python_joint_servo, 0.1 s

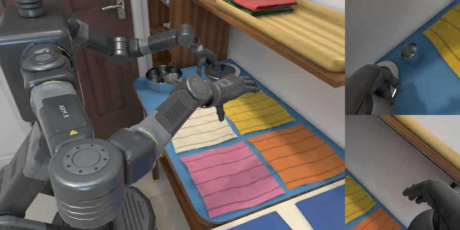R joints 90 85 -95 128 -144 29 -124, 478 -280 1022, 47 17 -86, 81 29 50, 96, tips 15 -12 123, 21 106 124, 4 106 125, -13 107 122, -28 104 102. L joints 49 20 -36 77 22 -76 31, 627 181 850, -1 1 -100, -100 -4 1, 40, tips 15 -9 124, 15 -84 126, 6 -44 74, -10 -41 66, -21 -40 59. Torso joints 292. Base. Camera 105 -822 1470, 26 75 -61, 94 -35 -3
right.servo_j([1.573, 1.479, -1.652, 2.226, -2.517, 0.498, -2.172])
right.gripper.move(0.096)
right.move_thumb(0.015, -0.012, 0.123)
right.move_index(0.021, 0.106, 0.124)
right.move_middle(0.004, 0.106, 0.125)
right.move_ring(-0.013, 0.107, 0.122)
right.move_little(-0.028, 0.104, 0.102)
left.servo_j([0.861, 0.349, -0.636, 1.349, 0.376, -1.323, 0.540])
left.gripper.move(0.040)
left.move_thumb(0.015, -0.009, 0.124)
left.move_index(0.015, -0.084, 0.126)
left.move_middle(0.006, -0.044, 0.074)
left.move_ring(-0.010, -0.041, 0.066)
left.move_little(-0.021, -0.040, 0.059)
torso.move(0.292)
base.move(0.000, 0.000, 0.000)

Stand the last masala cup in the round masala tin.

right.servo_j([1.573, 1.479, -1.652, 2.226, -2.516, 0.497, -2.173])
left.servo_j([0.941, 0.282, -0.655, 1.171, 0.451, -1.219, 0.389])
left.move_thumb(0.014, -0.009, 0.124)
left.move_index(0.015, -0.085, 0.126)
left.move_middle(0.006, -0.044, 0.073)
